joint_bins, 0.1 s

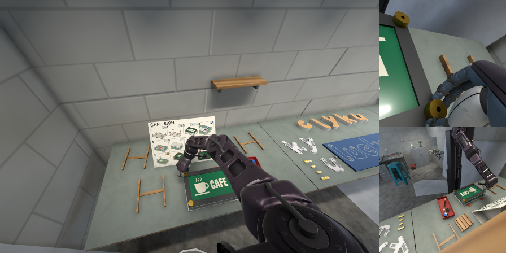R joints 63 25 -120 32 -27 65 51, 478 -194 897, 0 0 -100, -36 93 0, 19, tips 12 22 105, 20 54 105, 5 53 105, -8 34 52, -18 33 47. Torso joints 878. Base. Head -28 42. Camera 127 -41 1606, 66 -35 -67, -47 -89 0

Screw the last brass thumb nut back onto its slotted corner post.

130 143 128 157 133 91 156 13 128 128 128 128 128 128 128 128 128 128 128 128 128 128 128 128 128 128 128 128 128
